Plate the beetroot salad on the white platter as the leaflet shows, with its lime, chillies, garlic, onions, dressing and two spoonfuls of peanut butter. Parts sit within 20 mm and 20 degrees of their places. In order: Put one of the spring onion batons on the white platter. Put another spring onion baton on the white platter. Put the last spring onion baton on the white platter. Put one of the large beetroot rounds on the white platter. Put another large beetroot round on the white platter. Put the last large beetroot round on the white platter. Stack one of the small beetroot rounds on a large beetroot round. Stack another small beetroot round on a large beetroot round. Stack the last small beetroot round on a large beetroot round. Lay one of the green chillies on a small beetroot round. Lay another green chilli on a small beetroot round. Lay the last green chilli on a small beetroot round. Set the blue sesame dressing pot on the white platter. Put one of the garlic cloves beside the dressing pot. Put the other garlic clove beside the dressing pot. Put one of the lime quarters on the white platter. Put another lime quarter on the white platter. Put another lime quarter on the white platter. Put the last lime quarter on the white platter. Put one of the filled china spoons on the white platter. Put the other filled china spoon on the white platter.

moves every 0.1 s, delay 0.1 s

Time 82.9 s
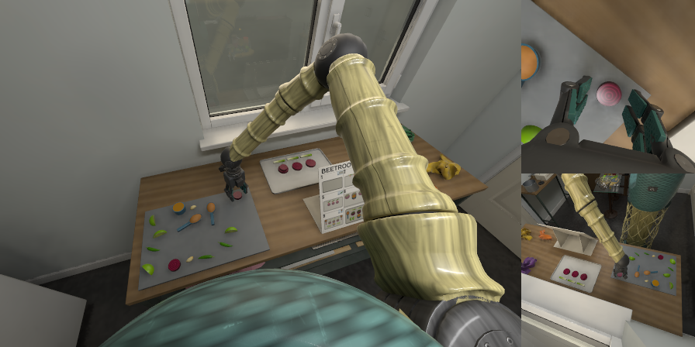C548 R472693395500600500579500561064e548544377 E485548

R500504500
R500508500
R500509500e500509502
R500507500
R501504500
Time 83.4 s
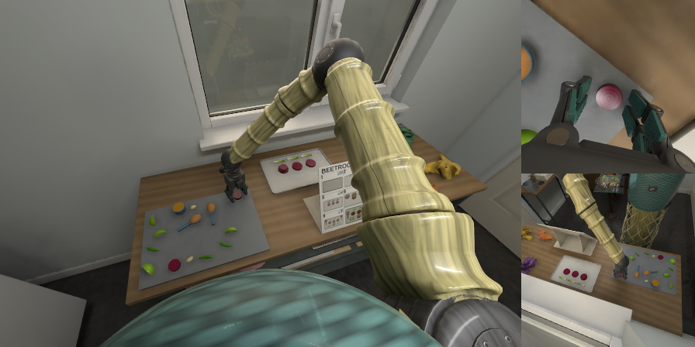C548 R472696395500600500579500561064e548546377 E485548

R500501500
hold
R499500500500500500475
R500500500
hold
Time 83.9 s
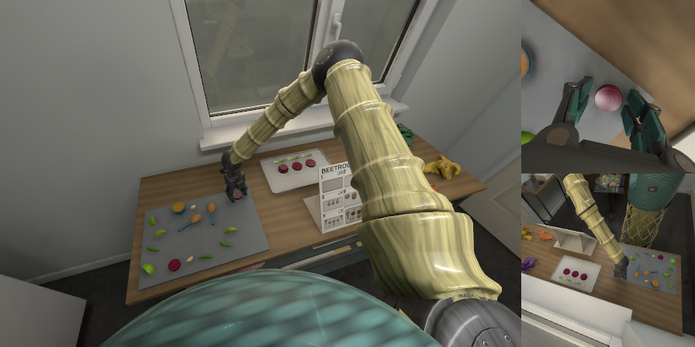C548 R472697395500600500579500561050e547547377 E485548

hold
hold
R500498500
R500496500
R500492499
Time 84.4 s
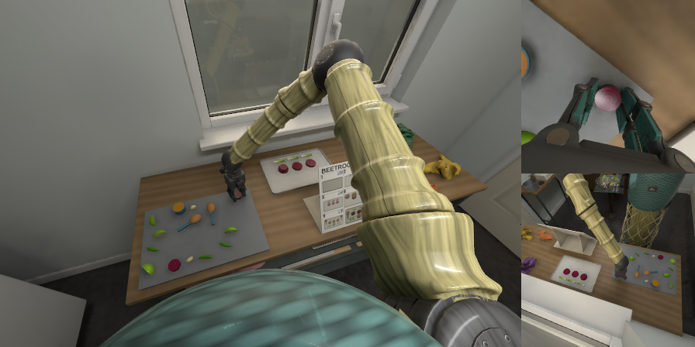C548 R472696395500600500579500561041e548546377 E485548

R500487499
R499483500
R499483500
R500487499
R500491500e505496499
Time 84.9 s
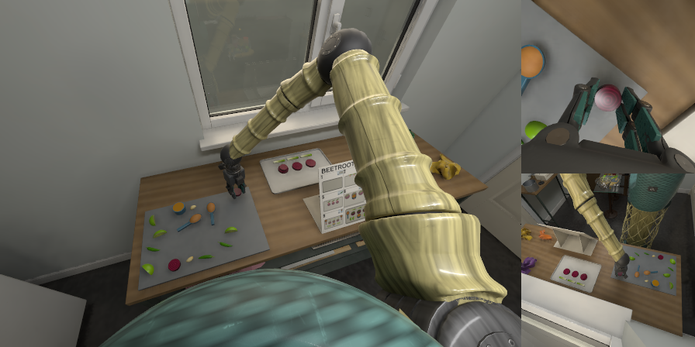C548 R472689395500600500579500561041e549540376 E485548

R500495501e504500500
R500498500
hold
hold
R503494502
R507488505
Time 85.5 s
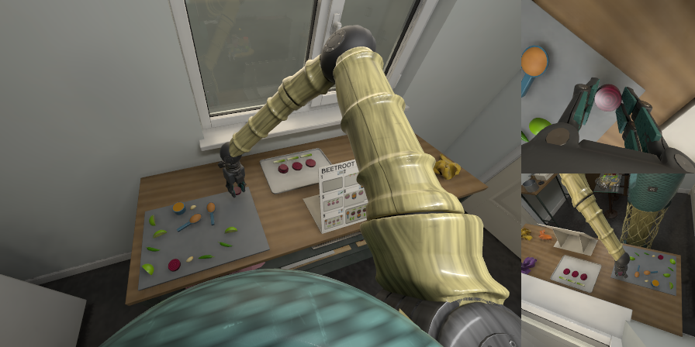C548 R473687395500600500579500561041e551539376 E485548

R517486511
R528487516e530495498
R537489523e538499498
R543493527e540501497
R545497528499499500500e538505497
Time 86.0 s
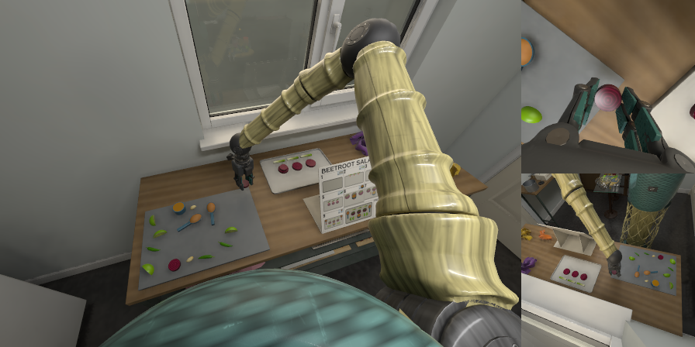C548 R484681403500600500579500561041e563537375 E485548

R545498529e538506496
R544499528e536506495
R546500528e534508495
R546500529501499499500e534509494
R545500529
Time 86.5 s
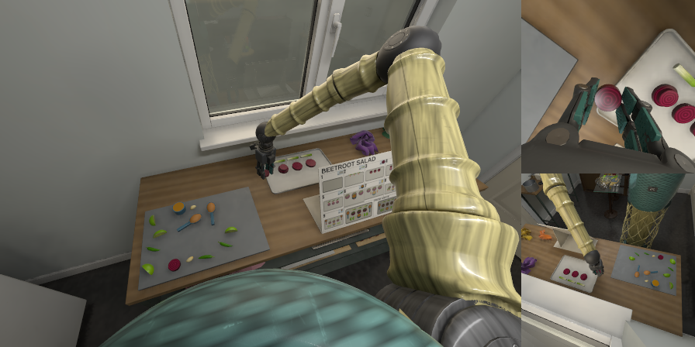C548 R509680419500600499579501562041e584540372 E485548

R545500529
R544500529500500500500e526510494
R544501528e526513494
R544503528500499500500e523513494
R542507527e518515496
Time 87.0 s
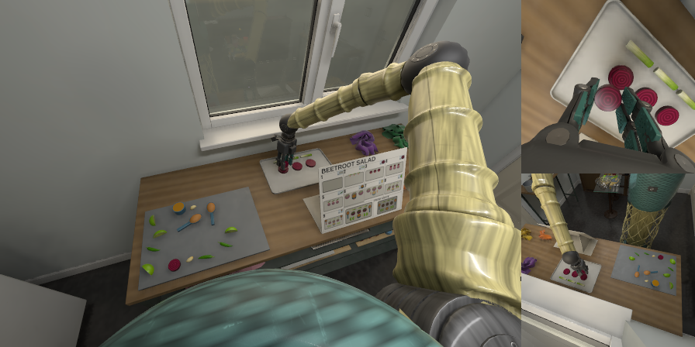C548 R537680436500600499578501563041e602547368 E485548

R538511525e514516497
R527516518e507517500
R516520510e502517502
R507520504
R501518501
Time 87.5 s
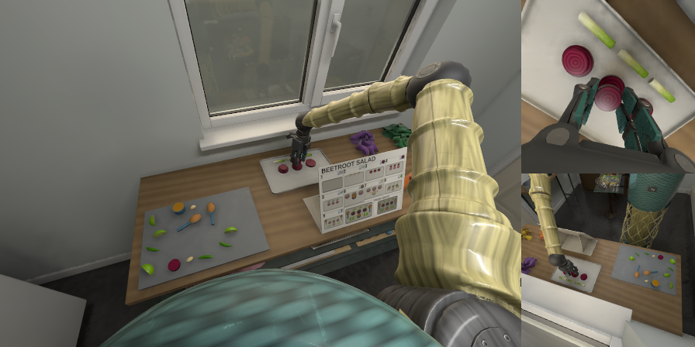C548 R552687446500600499577501563041e606555368 E485548

R499514500
R499510499
R499505499501500500500
R499503499501500500513
hold
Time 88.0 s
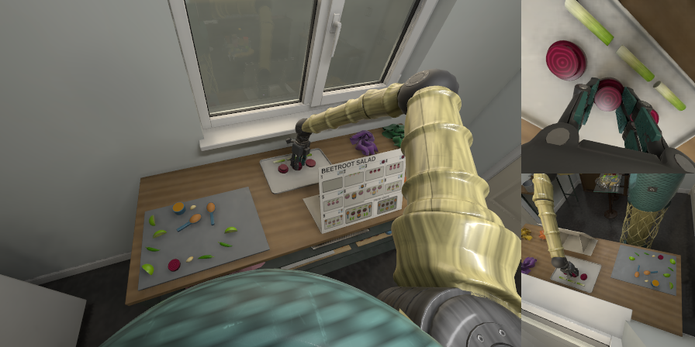C548 R553695446500600500577500563041e604559370 E485548

hold
hold
hold
hold
R499493500
R499486500
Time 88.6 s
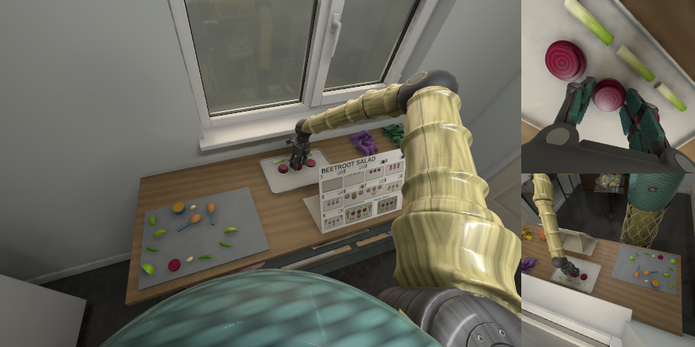C548 R553695446500600500577500563054e604559370 E485548

R499477498500500500503
R496472495e508484494
R484474484500499500500e505480494
R472480472e498477496
R464487465500498499500e492479499
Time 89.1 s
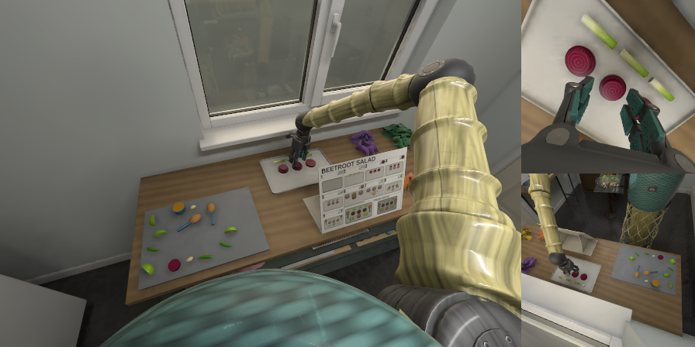C548 R550684443500600500577500564057e606551367 E485548

R461492463499497499504
R461496461499496500500
R461498461e483486503
R461499461499497500500e481489504
R461499462499497500504e479489504
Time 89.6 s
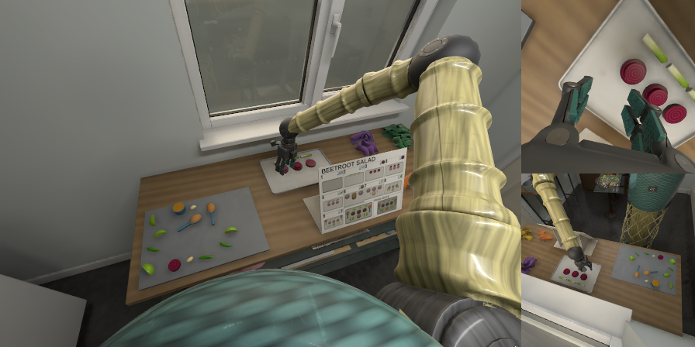C548 R527680421500600501574499568061e597540368 E485548

R462500462500497500500e476490505
R461500462500497500500
R461499462499497500500
R461499462499497501500e470493505
R461499462500497501500e470494504
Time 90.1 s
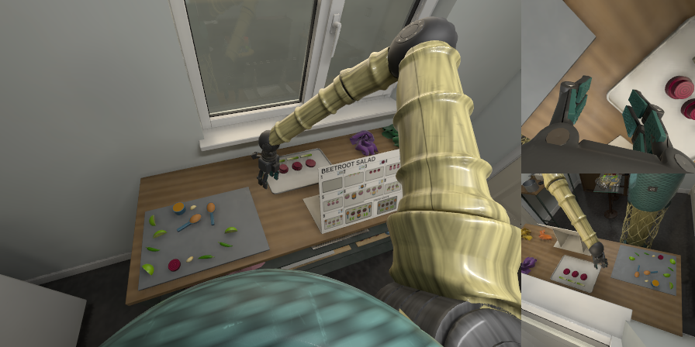C548 R506680400501600500569499572065e581534371 E485548

R462500462500497500500e467494504
R462500462499497500500e464495504
R462500462499497500500e463495503
R461500462500497500500e461496502
R462500462500497500500e460497501
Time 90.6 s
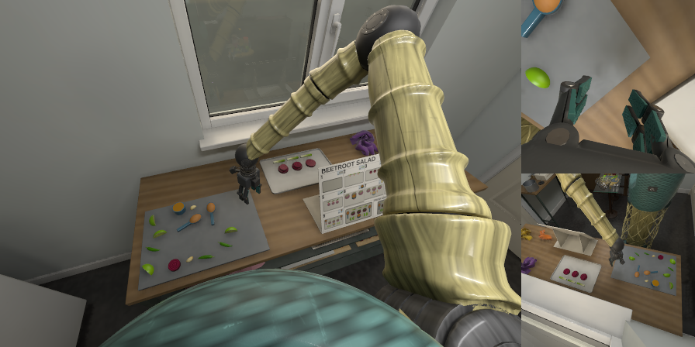C548 R487680381500600500566500576065e565531373 E485548

R462499462500496500500e458497499
R461499462499497501500e458498498
R461500462499497501500e459500497
R461500462500497500500e458502496
R462500462500497500500e458504495
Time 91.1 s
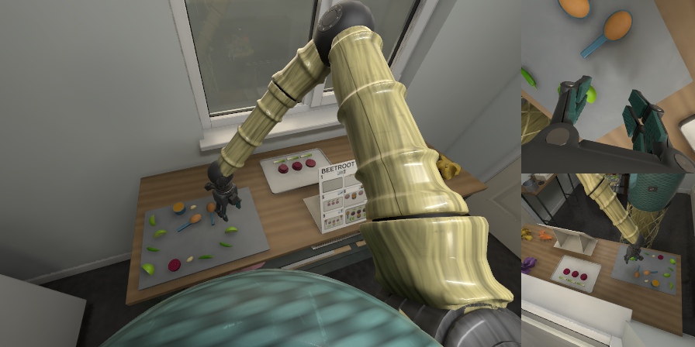C548 R466680360500600500561500579065e541529372 E485548

R462500462500497500500e458502493
R461500462500497500500e457503492
R461500462500497500500e457504490
R461500463499497501500e459505489
R462501463499497501500e460507488
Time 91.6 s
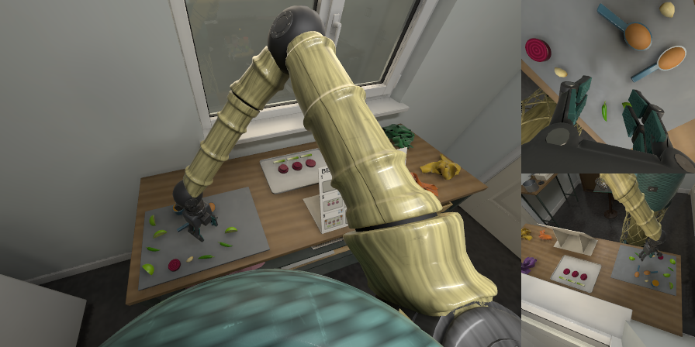C548 R442680337501600500556499583065e512531366 E485548

R462502463500497500500e459508486
R462505462500497500500e458511485
R465508465500497501500e462513486
R470512470500498501500e466515487
R480518481e473518490
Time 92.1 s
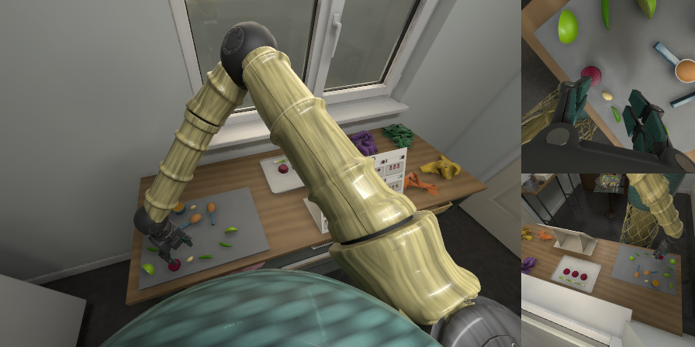C548 R424682319500600500552500586065e494536359 E485548

R490522490e482520495
R496519496e493518501
R499514499e501518506
Re503511505
R501502500
